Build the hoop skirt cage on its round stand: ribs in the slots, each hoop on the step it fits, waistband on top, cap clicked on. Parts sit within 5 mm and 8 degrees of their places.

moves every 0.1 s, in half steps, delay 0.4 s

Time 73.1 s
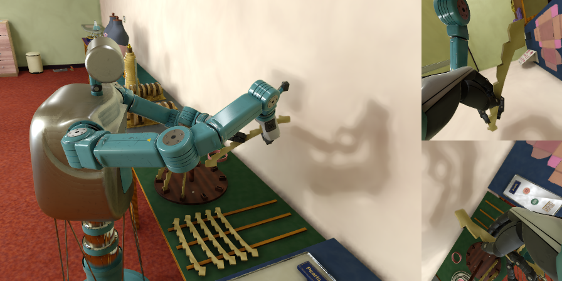C526 R550606496495540591541584465020t515529624i521562625m504564625e483593428 L531615493596525489500539592003t515462625i521444625m504444625e468639585

hold
Rt501513497i499491497m501494498
R499500498t500505499i500497499m500498499
Rt500499500i500501500m500501500
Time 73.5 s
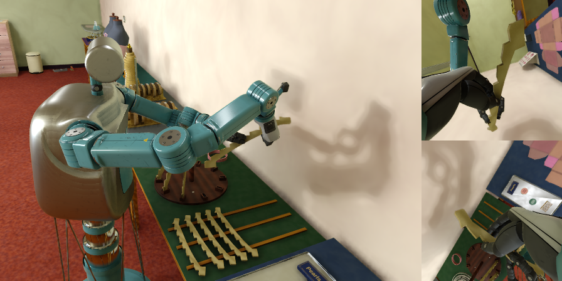C526 R550606495495540591541584465020t515529624i521562625m504564625e482593427 L531615492596525489501539592003t515462625i521444625m504444625e469639585

R501498496t500499500
R500496494t500499500i500502500m500502500
R500494487t500498500i500502500m500502500
R500490473t500495500i500506500m500505500
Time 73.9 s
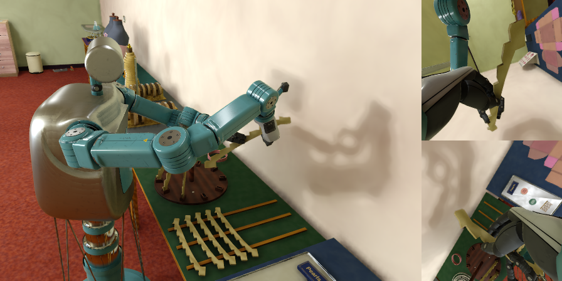C526 R550606495495540591541584465022t515527625i521563625m504565625e482593427 L530615492596525489501539592003t515462625i521444625m504444625e469639585

R501486460499498498500t500498500i500503500m500502500 L500500500
R499498467496494495500t500498500i500504500m500503500 L498502507499498502500
R495516483494488493500 L495506518497498505500
R492540502489484491500 L492514544491494513500
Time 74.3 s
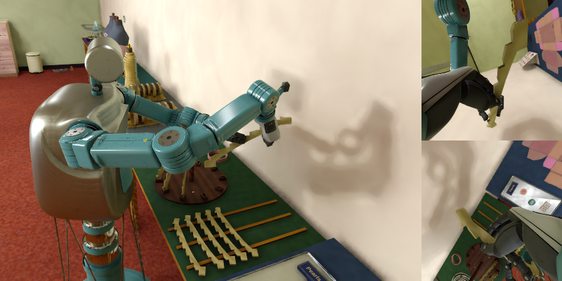C526 R550604492495540591541584465027t515525625i521566625m504567625e482592426 L531615492596525489501539592003t515462625i521444625m504444625e469639585

R489556520485480486500 L489522568487490520500
R487562527485478484500 L486528586483488526500
R485564527485476484500 L484530594481488528500
R485564527487476485500 L483530597481488528500
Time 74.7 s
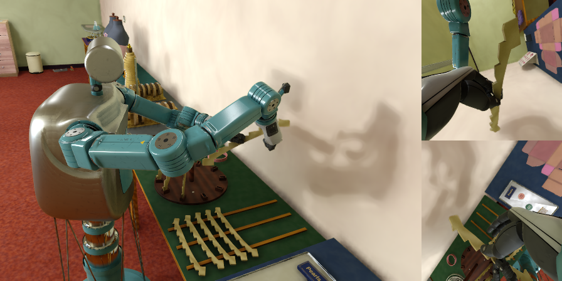C526 R549608488490545589548581465032t515523625i521570625m504570625e481594423 L529617497595529490497542591003t515462625i521444625m504444625e467641588

R486564529487478485500 L483530597481486528500
R488564529485478484500 L482532595482486530500
R486562529485476484500 L483532597482486530500
R485564527485476486500 L483532597481486528500e445492575
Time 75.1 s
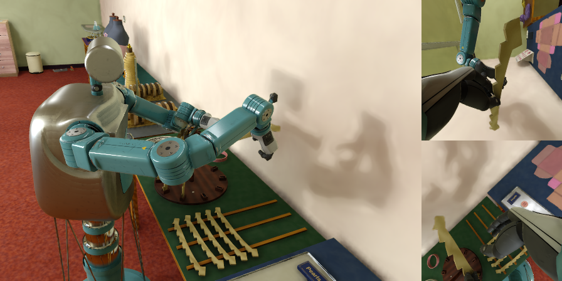C526 R546622493482556581563570466032t515523625i521570625m504570625e481600422 L526624516588546493480551584003t515462625i521444625m504444625e459646601

R485564527485478486500 L485532596481486528500e440486574
R486564529485478484500 L485530598482488530500e437482571
R484564530487476483500 L485530598482488530500e432478568
R484564530487476483500 L485532598483486528500e429470565
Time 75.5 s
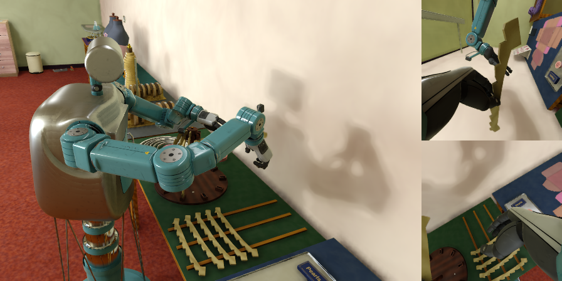C526 R543636499476566571576558471032t515523625i521570625m504570625e482605423 L521631537577564493460556573003t515462625i521444625m504444625e448647616

R485562527485478486500 L485532596483486528500
R485564527485478486500 L485534598482486530500
R484566530485478484500 L485534598482488530500
R484564530487478483500 L483532599481488528500
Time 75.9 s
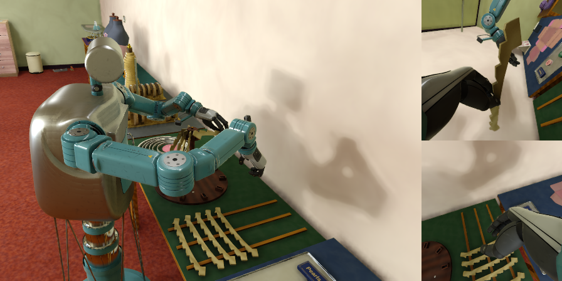C526 R539650505473577559587546480032t515523625i521570625m504570625e483609425 L517638558562578490442554561003t515462625i521444625m504444625e433642631

R484562530487476483500 L483532599481486528500
R483564528485476486500 L485534598482486530500
R483566528485478486500 L485536598482488530500
R485566527485478484500 L486534600482486530500
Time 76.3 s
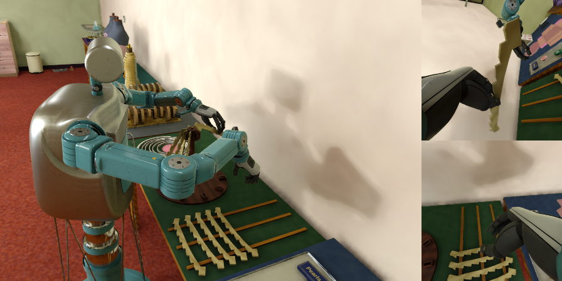C526 R536664510474585545594533490032t515523625i521570625m504570625e484614429 L513646579545588484426547547003t515462625i521444625m504444625e418631642

R484564530487478483500 L483534599481486528500
R483564528487478483500 L483534599481486528500
R483564528485476484500 L483536597482488530500
R482566530485476486500 L477538592483490528500
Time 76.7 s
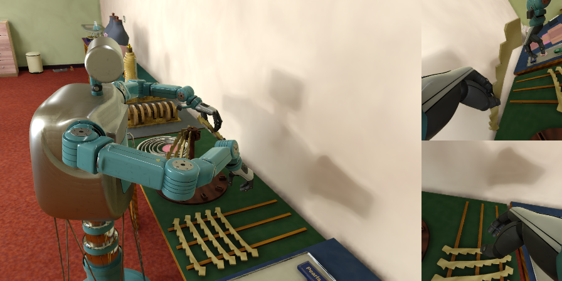C526 R532679516478592531597522504032t515523625i521570625m504570625e485619435 L509654600528593475413535533003t515462625i521444625m504444625e408619647

R484566530485478486500 L467540585488490524500
R483566528485478484500 L453544574494492521500
R483564528487478483500 L441548563499496519500
R481564528487478485500 L444550550502498514500
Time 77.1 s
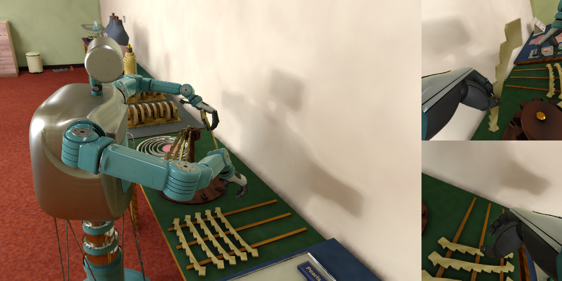C526 R529693522485597518597512519032t515523625i521570625m504570625e485625442 L504661620511593464404520522003t515462625i521444625m504444625e405616647

R483564526487480485500 L452548537503498510500
R489562518490484488500 L471544521502498508500
R493560510494490493500 L486540510501500504500
R497554505497496497500 L497536503
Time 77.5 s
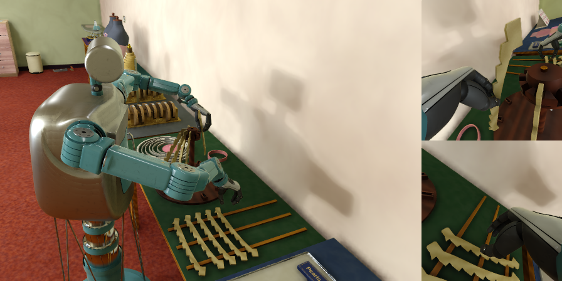C526 R526707527494600505594504535032t515523625i521570625m504570625e484632451 L493671634500592462402507517003t515462625i521444625m504444625e402610648

R499546502 L500532500
R500530500 L500520500
R500516500 L499510498
L500504500
